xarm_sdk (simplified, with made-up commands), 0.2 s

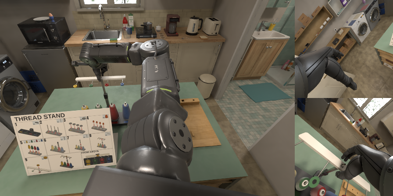R 432 -673 300, -1 1 -100, 24 -97 -1, 40, tips 12 13 104, 19 65 105, 6 65 105, -8 33 54, -18 32 48. L 447 157 581, 0 0 -100, -100 0 0, 81, tips 13 10 103, 18 -89 104, 3 -90 105, -11 -90 102, -24 -88 86. Base. Head -80 42. Camera 67 -84 727, 13 -73 -67, -98 -17 0
right.set_servo_cartesian([432.1, -673.3, 299.7, -179.6, 0.3, 14.1])
right.set_gripper_position(417)
right.move_thumb(12.3, 12.9, 104.4)
right.move_index(19.5, 65.0, 104.8)
right.move_middle(5.9, 65.1, 105.0)
right.move_ring(-8.2, 33.5, 54.0)
right.move_little(-18.0, 31.7, 48.2)
left.set_servo_cartesian([446.9, 157.4, 581.3, 179.9, 0.1, -89.9])
left.set_gripper_position(850)
left.move_thumb(12.7, 10.3, 103.3)
left.move_index(17.7, -89.0, 104.3)
left.move_middle(3.3, -89.5, 105.2)
left.move_ring(-10.5, -90.1, 102.1)
left.move_little(-23.7, -87.9, 85.7)
base.move(0.0, 0.0, 0.0)
head.move(-80.0, 42.1)

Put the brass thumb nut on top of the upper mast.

right.set_servo_cartesian([432.2, -672.8, 307.4, -179.6, 0.3, 14.1])
right.set_gripper_position(415)
right.move_thumb(12.4, 13.5, 104.4)
right.move_index(19.4, 64.8, 104.8)
right.move_middle(5.8, 65.2, 104.9)
right.move_ring(-8.2, 33.4, 55.7)
right.move_little(-18.0, 32.5, 48.8)
left.set_servo_cartesian([447.0, 157.4, 581.2, 180.0, 0.1, -89.9])
base.move(0.1, 0.1, 0.0)
